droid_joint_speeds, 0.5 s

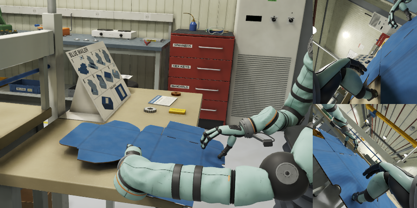R joints 14 26 -54 125 -15 -73 78, 401 -36 818, 51 14 -85, 82 21 53, 52, tips 13 7 105, 17 72 106, 4 72 105. L joints 46 29 -12 51 132 -78 -76, 617 172 833, 32 -56 -77, -14 78 -62, 53, tips 12 -6 104, 18 -72 105, 4 -72 105. Torso joints 230. Base. Camera 427 946 1255, 15 -94 -29, -98 -17 4

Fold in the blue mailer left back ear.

[-0.01, 0.00, 0.00, -0.03, -0.03, 0.04, 0.02, 0.35, -0.002, -0.001, 0.000, 0.000, 0.000, 0.000, 0.000, 0.000, 0.000, 0.01, -0.10, -0.03, 0.05, -0.10, 0.11, 0.00, 0.34, 0.000, 0.000, 0.000, 0.000, 0.000, 0.000, 0.000, 0.000, 0.000, 0.000, 0.000, 0.000, 0.000]
